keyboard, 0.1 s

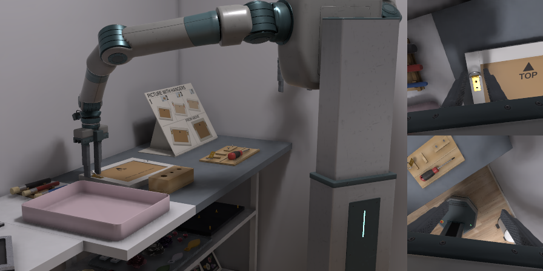R 379 284 2236, 0 100 0, 91 0 40, 128. L -399 545 1889, -1 100 1, 55 0 84, 41. Base. Camera 580, 0 21 98, 100 0 0

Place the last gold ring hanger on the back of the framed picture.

L> r2
